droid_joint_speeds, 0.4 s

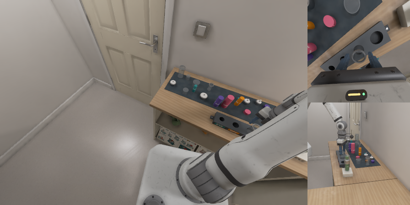R joints 46 27 120 0 33 1, 375 -321 947, 0 0 -100, -73 -68 0, 58. Torso joints 549. Base. Camera -6 165 1569, 55 13 -83, 22 -98 0

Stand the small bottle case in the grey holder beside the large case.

[0.01, 0.03, -0.42, 0.00, 0.39, -0.14, 0.51, 0.000, 0.000, 0.000, 0.000]
